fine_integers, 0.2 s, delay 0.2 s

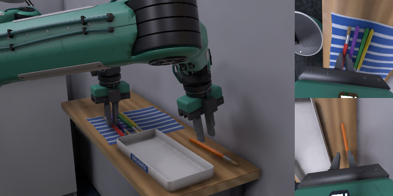R 648 -346 62, 21 -3 -98, 97 -11 21, 24. L 568 -25 23, 0 0 -100, 97 -24 0, 10. Base. Camera -39 -978 477, 59 74 -32, 78 -63 -3
64770,-34603,6188,22237,19752,2010,2402,56779,-2549,2320,-24705,-19386,2,1048,0,0,0

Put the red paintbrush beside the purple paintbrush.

64784,-34590,6212,22231,19753,2013,2402,57679,-2750,2247,-24704,-19368,5,2548,-5,3,-3
